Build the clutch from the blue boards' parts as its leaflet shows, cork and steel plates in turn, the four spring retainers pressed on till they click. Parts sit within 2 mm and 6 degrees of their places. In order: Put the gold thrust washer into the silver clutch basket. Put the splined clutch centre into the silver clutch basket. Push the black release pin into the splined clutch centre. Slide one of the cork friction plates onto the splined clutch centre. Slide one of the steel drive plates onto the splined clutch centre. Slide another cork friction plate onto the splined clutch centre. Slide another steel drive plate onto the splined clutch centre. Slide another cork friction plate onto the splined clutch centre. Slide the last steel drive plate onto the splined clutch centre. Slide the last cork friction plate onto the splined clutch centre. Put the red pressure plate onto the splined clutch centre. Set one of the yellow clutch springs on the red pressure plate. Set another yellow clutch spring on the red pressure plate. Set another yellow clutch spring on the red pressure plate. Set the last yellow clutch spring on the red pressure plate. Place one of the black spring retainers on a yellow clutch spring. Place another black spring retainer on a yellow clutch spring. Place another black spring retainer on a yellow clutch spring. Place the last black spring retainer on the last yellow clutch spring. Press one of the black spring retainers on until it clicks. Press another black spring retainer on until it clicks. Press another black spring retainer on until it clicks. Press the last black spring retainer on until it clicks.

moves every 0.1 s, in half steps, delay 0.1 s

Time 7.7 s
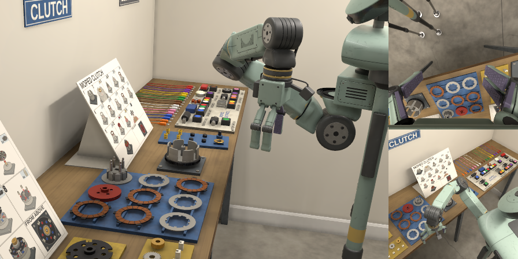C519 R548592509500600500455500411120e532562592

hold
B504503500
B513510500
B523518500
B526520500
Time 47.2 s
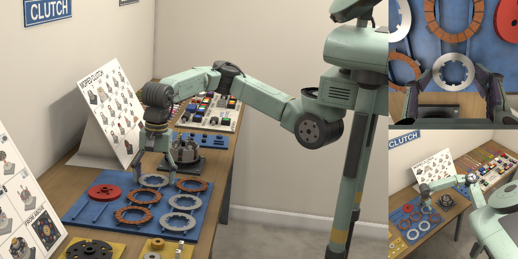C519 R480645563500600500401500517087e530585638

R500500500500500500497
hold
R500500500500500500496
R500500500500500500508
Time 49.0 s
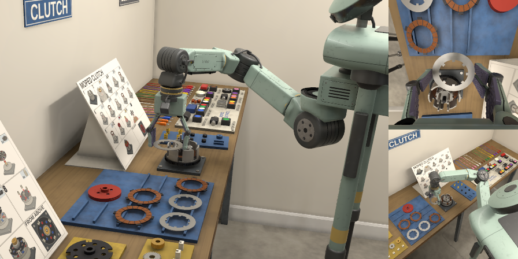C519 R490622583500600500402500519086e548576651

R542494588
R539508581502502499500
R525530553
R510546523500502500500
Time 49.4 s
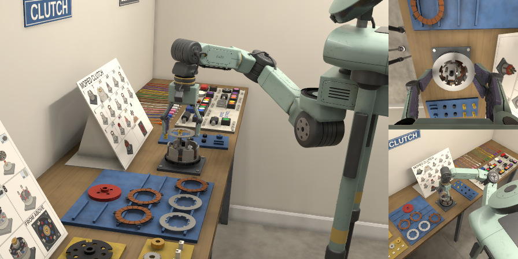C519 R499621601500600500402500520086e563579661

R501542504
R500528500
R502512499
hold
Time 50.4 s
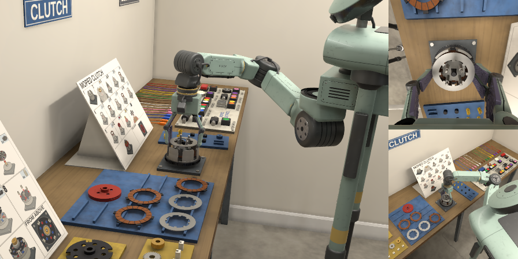C519 R500630604500600500402500521086e566584664

hold
hold
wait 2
R500500500500498500510
R500500500500498500507
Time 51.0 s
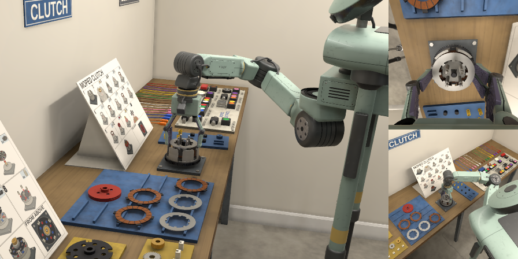C519 R500630604500600500402500520086e566585664

hold
hold
hold
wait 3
R500482500500500500512
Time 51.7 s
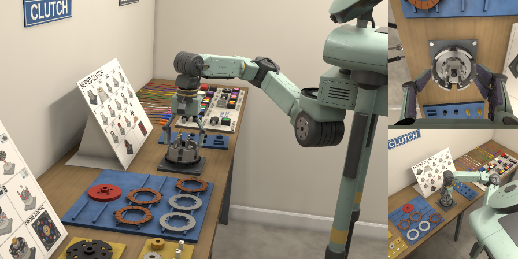C519 R500630604500600500402500520093e566585664

R500464497500502500500
R502452477500510500500
R506452452499518498500
R511472421499522498500
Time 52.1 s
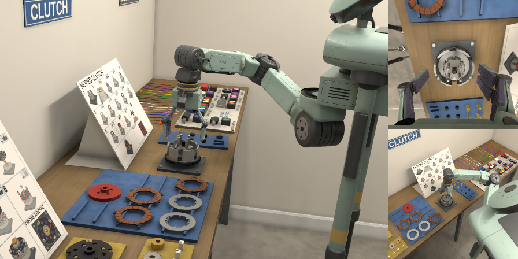C519 R500624603500600500403500523105e565581662

R514500400500526500500
R514522392502528499500
R513534396500528500500e441482456
R512546399498528501500e428516460
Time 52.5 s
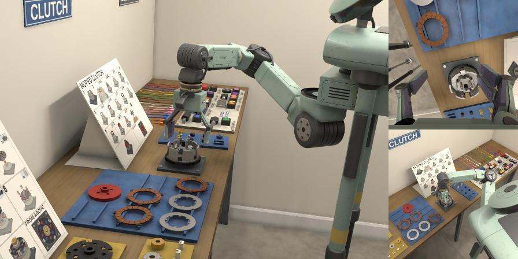C519 R503622583500600501409500541105e556573654

R512550410497528500500e430524460
R511546421497524500500e446510460
R508538440498518501500
R505532461500512500500
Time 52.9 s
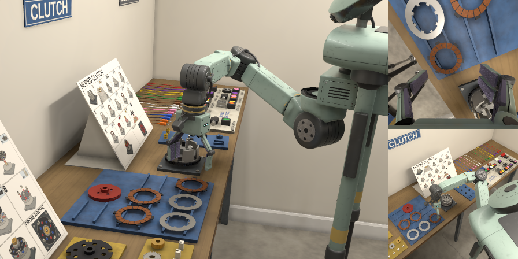C519 R505632563500600501419500558105e542574645

R503524482499506498500
R500512494
R500504500498500501500
R500500500
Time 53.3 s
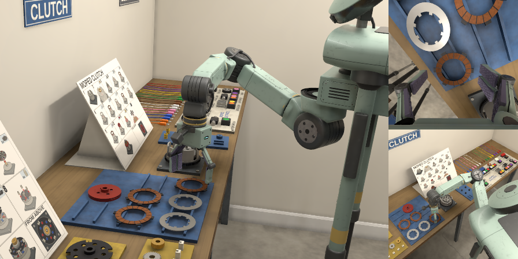C519 R506637557501600500423500563105e538575641

hold
hold
R500510500
R499522498500502500500
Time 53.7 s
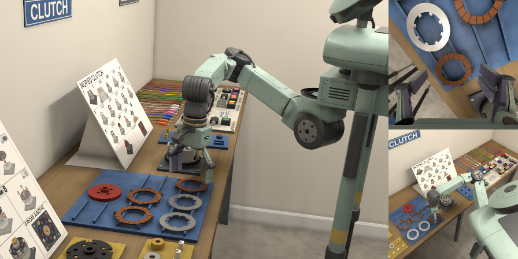C519 R506638557500600500422500563105e538575642

R499532498
R500534500
R500528500
R500518500
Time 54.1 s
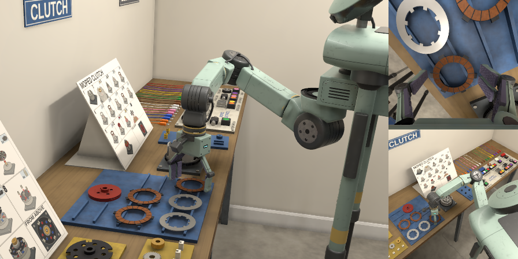C519 R506644557500600500423500564105e537577642

R500510500
hold
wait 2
R500500500500500500494
hold
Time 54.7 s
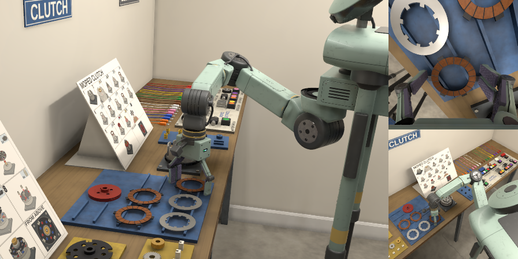C519 R506646557500600500423500564105e536578642

hold
hold
R500492500500500500497
R498476501
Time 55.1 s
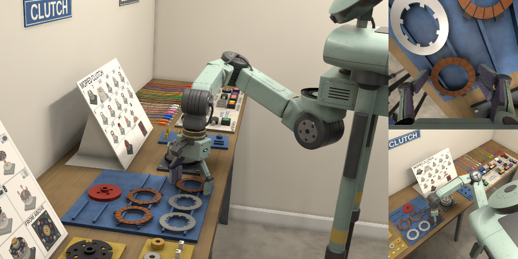C519 R506646557500600500423500564100e536578642

R498458513
R497444530500502500496
R492438549500500500509
R488438569
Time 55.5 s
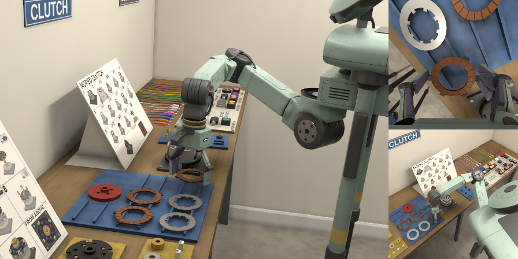C519 R506638560500600500423500564100e540575644

R486442581
R486446587
R487456591
R485472595
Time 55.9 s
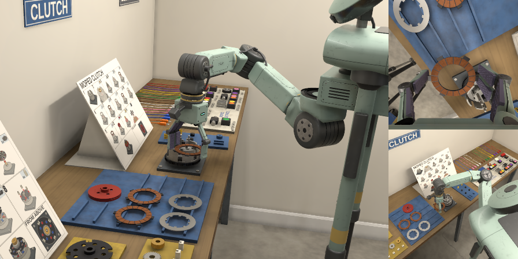C519 R503625577500600499423500564100e552573652

R484488597
R484500597
R488518574
R493540541
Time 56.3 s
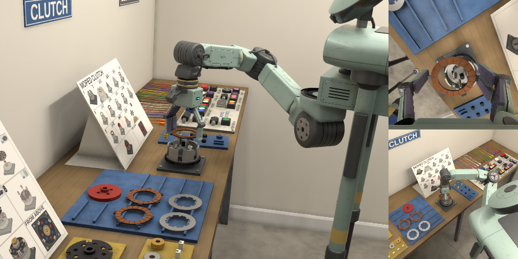C519 R500621598500600499423500564100e563577660

R498546515
R500536503
R500518500
R500508500
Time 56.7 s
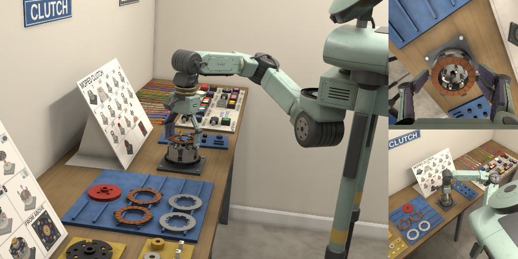C519 R499629603500600500423500564100e565581663

hold
hold
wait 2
R500508500
R502518499
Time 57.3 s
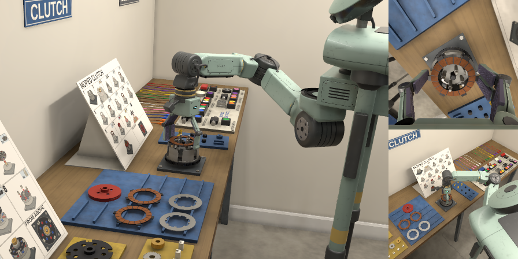C519 R499630603500600500423500564100e566582663

R499524498
R499524498500502500500
R500524500
R501522502
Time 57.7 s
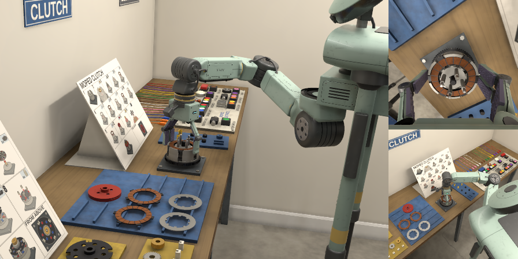C519 R499635603500600500423500564100e565584663

R500514500
hold
R500500500
hold
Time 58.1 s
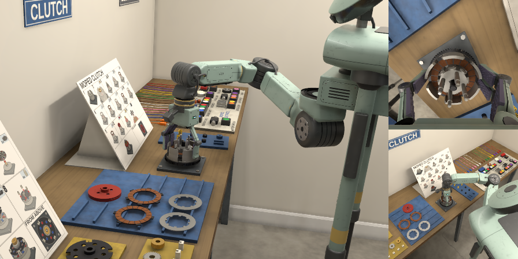C519 R499638603500600500424500564100e565585664

R500500500500500500510
R500500500500500500505
hold
hold
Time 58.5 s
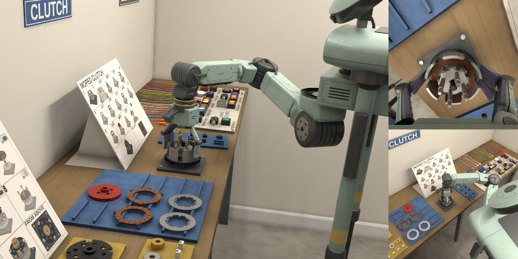C519 R499638603500600500424500564105e565585664

R500498500
R500484500
R500466500
R500442500
R500424494500498500500
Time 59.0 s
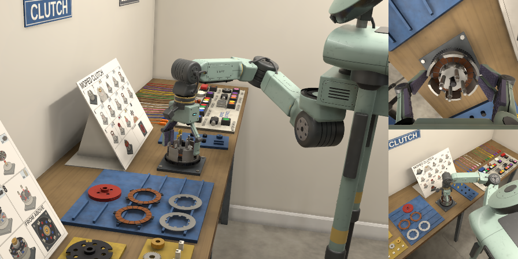C519 R499636603500600500424500564105e565584663

R501432467500490500500
R503454436500484500500
R505482411500480500500e443488468
R507504401502478499500e434496464
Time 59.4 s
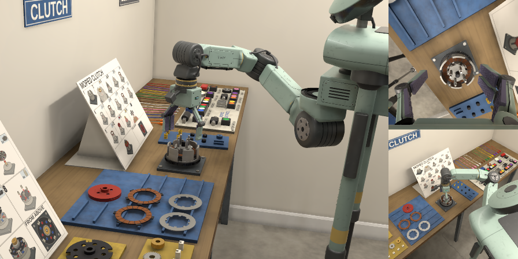C519 R499621596500600500420500559105e562576659

R507516398499478498500e433494457
R507522396499480498500e434494452
R507526398500480500500
R506528397498478501500
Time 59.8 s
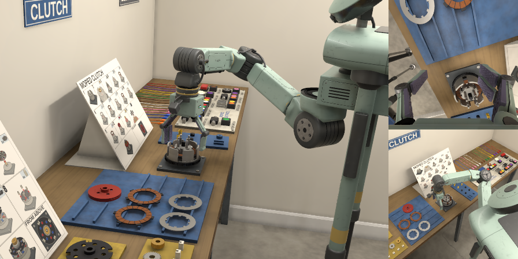C519 R500623574501600500411500546105e547575650

R505526400498480501500
R505528400498480501500
R505528403498480501500
R505526408499482498500
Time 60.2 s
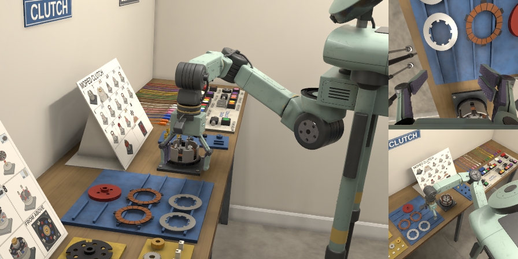C519 R502629552500600501405500531105e533575636

R504522422499484498500
R503520439498486501500
R504518462498492501500
R501516480498496501500
